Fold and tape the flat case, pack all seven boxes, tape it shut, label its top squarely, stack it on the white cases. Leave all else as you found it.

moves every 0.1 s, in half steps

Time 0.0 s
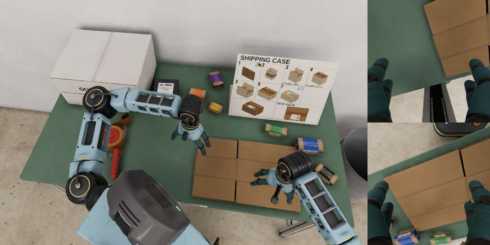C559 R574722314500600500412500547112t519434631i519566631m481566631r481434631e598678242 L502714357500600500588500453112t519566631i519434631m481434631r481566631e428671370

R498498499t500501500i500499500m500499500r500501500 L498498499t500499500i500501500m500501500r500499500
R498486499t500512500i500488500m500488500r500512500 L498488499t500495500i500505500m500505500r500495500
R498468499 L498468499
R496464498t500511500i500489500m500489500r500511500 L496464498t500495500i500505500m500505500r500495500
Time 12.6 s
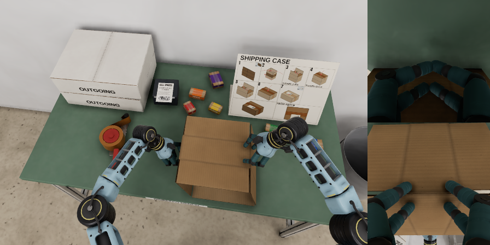C559 R557718345463593505486500401048t518468631i519532632m481532631r481470631e611683274 L488747354552585493514500599000t519509624i519499621m481496622r481507623e431698287

R481512501t501500500 L447360481t500516507r500517507
R481510501t501501500i500500499 L459366474499502506500
R487508500r500498500 L477406479r500509503
Ri500499499 L490450488
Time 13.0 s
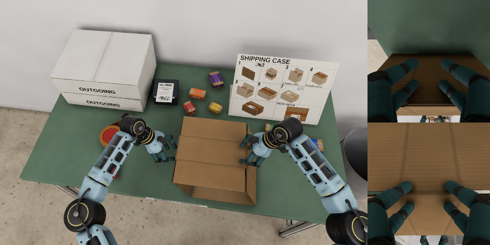C559 R554719345463593505486500401047t518469631i519532631m481531631r481469631e609683275 L481729351549587493514499599032t519525631i519476631m481475631r481525631e425691284

hold
L502492496500500500500
L502496496i500499500
hold
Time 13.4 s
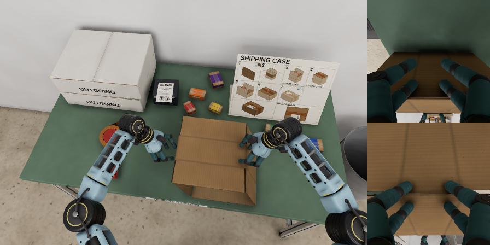C559 R554719345463593505486500401046t518469631i519531631m481532631r481468631e609683275 L481727351549587493514500599034t519525631i519475631m481475631r481525631e425690284

Rr500501500
R502500496m500499500
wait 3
R501500498
hold
L502494496
R502504496 L502482492
R494506499 L496442482501500503500
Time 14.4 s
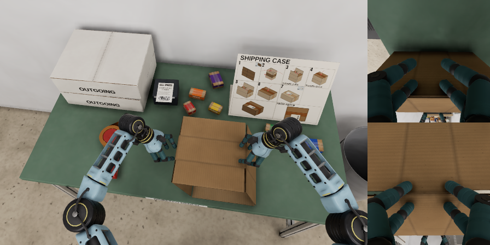C559 R554719345463593505486500401046t518469631i519531631m481531631r481468631e609683275 L481727351549587493514500599034t519525631i519475631m481475631r481525631e425690284

R482508500 L488398471500500504500
R474510502500500500500 L482366461
R472508501 L481360458500502504500
R478506500 L486396467500502504500
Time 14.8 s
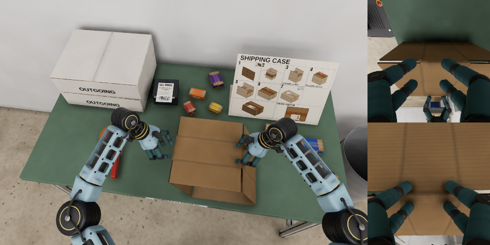C559 R551721346463593505486500401046t518469631i519531631m481531631r481468631e606683276 L479709346548588494514499599034t519525631i519475631m481475631r481525631e423684282

L492442480
hold
L500492496
Rm500501500
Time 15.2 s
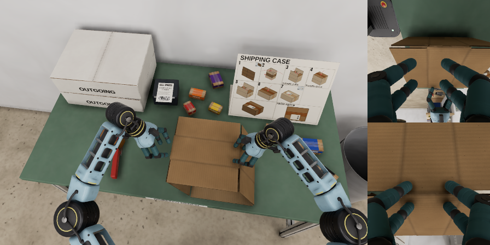C559 R549721346463593505486500401046t519469631i519531631m481531631r481469631e605683276 L477701344546588493515500599034t519525631i519475631m481475631r481525631e423681282

Ri500501500
hold
hold
R504500497 L504498497
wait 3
R485506499
R466512500
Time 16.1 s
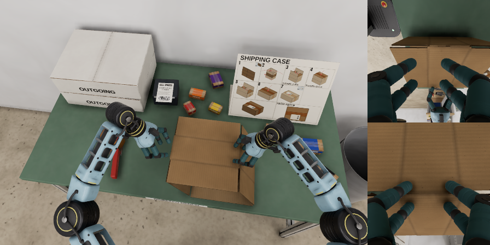C559 R549721346463593505486500401046t519469631i519532631m481531631r481469631e605684276 L478701344546588493515500599034t519525631i519475631m481475631r481525631e424681282

R456518502i500499500
R456518502
R461518502
R470516502
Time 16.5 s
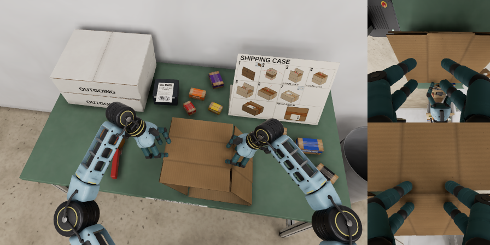C559 R542724347463593505486500401046t519469631i519531631m481531631r481469631e600684278 L477701344546588493515500599034t519525631i519475631m481475631r481525631e424681282

R480512499
hold
hold
Ri500501500
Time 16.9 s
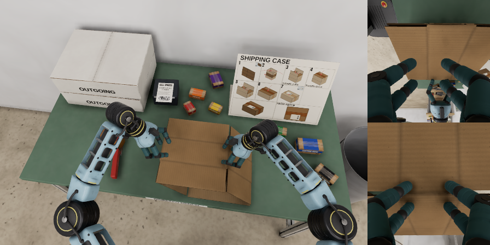C559 R539726347463593505486500401046t519469631i519531631m481531631r481469631e598685278 L478701344546588493515500599034t519525631i519475631m481475631r481525631e424681282

hold
R501498498
hold
hold
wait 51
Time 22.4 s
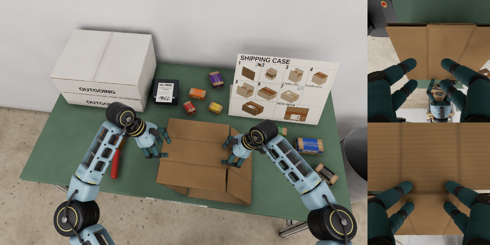C559 R539726347463593505486500401046t519469631i519531631m481531631r481469631e598685278 L478701344546588493515500599034t519525631i519475631m481475631r481525631e424681282

R529482493
R557466490
R580456486
R590458484
